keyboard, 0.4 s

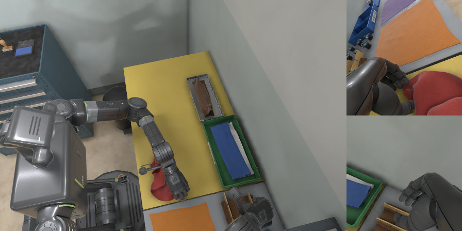R 226 864 147, -8 93 36, 97 0 23, 23, tips 15 28 125, 21 66 126, 4 65 125, -13 67 122, -28 68 109. L -53 1020 228, 0 100 0, -46 0 89, 32, tips 15 -23 124, 21 -70 126, 4 -70 125, -12 -71 121, -28 -73 110. Base. Camera 1037, -5 86 52, 100 6 0

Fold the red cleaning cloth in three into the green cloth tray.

L> a1 f6 x1
